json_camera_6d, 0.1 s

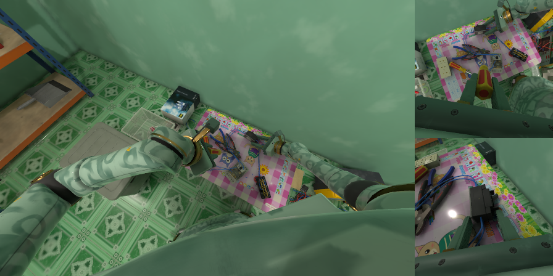R 278 15 788, -59 -24 77, 66 -69 30, 47. L 12 45 444, 43 11 90, 44 84 -31, 25. Camera 1013, 0 -40 -92
{"right": {"position": [0.278, 0.015, 0.788], "rotation": [-0.454, -0.688, -0.566, 0.664, -0.685, 0.300], "gripper": 0.047}, "left": {"position": [0.012, 0.045, 0.444], "rotation": [0.788, -0.532, -0.309, 0.444, 0.840, -0.312], "gripper": 0.025}}

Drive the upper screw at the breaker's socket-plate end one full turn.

{"right": {"position": [0.278, 0.016, 0.789], "rotation": [-0.454, -0.688, -0.566, 0.664, -0.685, 0.301], "gripper": 0.052}, "left": {"position": [0.012, 0.045, 0.444], "rotation": [0.788, -0.532, -0.310, 0.444, 0.840, -0.312], "gripper": 0.015}}
